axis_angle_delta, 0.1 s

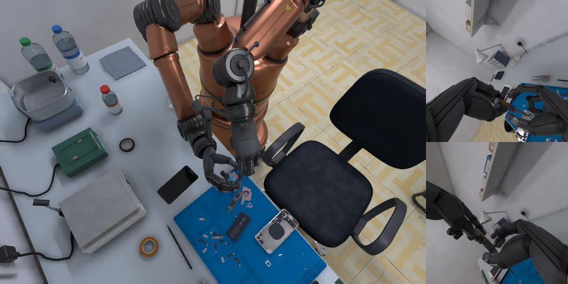R 672 10 247, 30 94 16, 94 -32 12, 29, tips 13 18 105, 20 60 105, 5 60 105, -9 34 55. L 661 11 282, 28 13 -95, -89 -34 -31, 6, tips 12 -31 104, 18 -50 106, 3 -48 105, -8 -26 62. Camera 874 -42 793, -47 -3 -88, -13 99 3

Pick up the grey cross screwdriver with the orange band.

right gripper: 3.0; thumb: 0.0 0.0 0.0; index: 0.0 0.0 0.0; middle: 0.0 0.0 0.0; ring: 0.0 0.0 0.0
left position: 0.0 0.0 0.0; gripper: 0.0; thumb: 0.1 -0.6 -0.2; index: -0.1 0.5 -0.2; middle: 0.0 0.1 0.0; ring: 0.0 0.0 0.0
